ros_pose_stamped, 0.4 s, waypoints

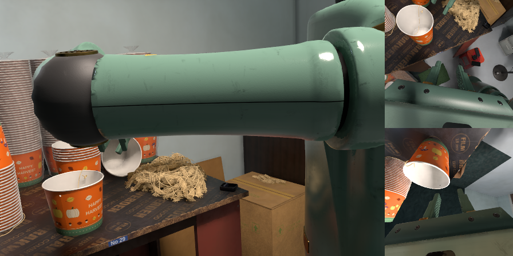R 643 -335 227, 35 56 -75, -94 25 -26, 41. L 542 -116 288, 9 -59 -80, -99 -14 -1, 38. Camera 230 590 467, 18 -96 -20, -98 -18 -6
right_pose: {position: {x: 0.6425, y: -0.3354, z: 0.2271}, orientation: {x: -0.605, y: 0.714, z: 0.107, w: 0.337}}
right_gripper: {position: 0.0415}
left_pose: {position: {x: 0.5422, y: -0.1158, z: 0.2883}, orientation: {x: 0.718, y: -0.622, z: 0.239, w: 0.203}}
left_gripper: {position: 0.0380}

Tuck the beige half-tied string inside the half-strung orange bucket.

right_pose: {position: {x: 0.6411, y: -0.3368, z: 0.2306}, orientation: {x: -0.606, y: 0.713, z: 0.109, w: 0.336}}
left_pose: {position: {x: 0.5420, y: -0.1159, z: 0.2882}, orientation: {x: 0.718, y: -0.622, z: 0.239, w: 0.203}}
left_gripper: {position: 0.0386}
